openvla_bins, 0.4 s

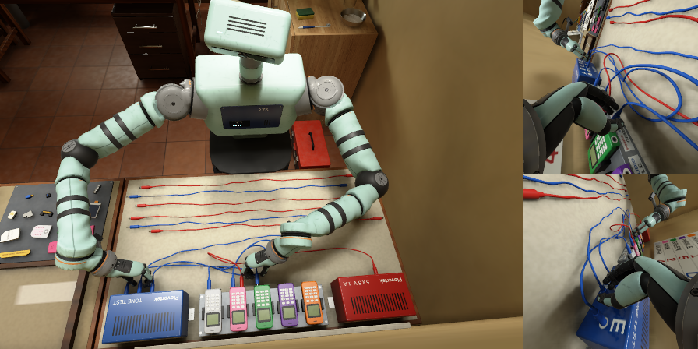R -340 302 783, -1 77 63, 100 -4 7, 17, tips 13 24 105, 20 54 106, 6 54 106. L -14 286 807, 0 77 63, 99 -6 8, 17, tips 13 -24 104, 20 -54 105, 6 -55 105. Base. Camera 892, 4 -51 -86

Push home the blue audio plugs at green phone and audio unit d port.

127 122 133 71 130 123 57 128 128 128 128 128 128 128 128 128 127 122 133 72 133 124 52 128 128 128 128 128 128 128 129 128 128 128 128
